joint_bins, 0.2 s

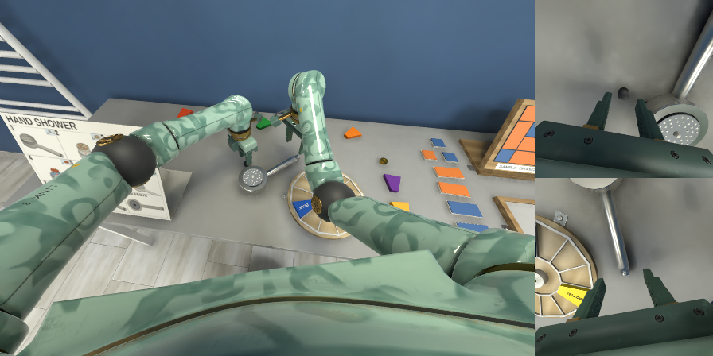R joints 44 -13 2 77 104 153 -1, 541 -161 920, 1 0 -100, 89 47 1, 60. L joints 74 1 -86 49 99 -94 18, 549 21 865, 0 -1 -100, -87 -50 0, 38. Torso joints 372. Base. Camera 123 -9 1394, 52 -7 -85, -12 -99 0

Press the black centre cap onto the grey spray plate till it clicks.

128 128 128 127 128 127 128 139 127 128 128 127 127 129 127 89 128 128 128 128
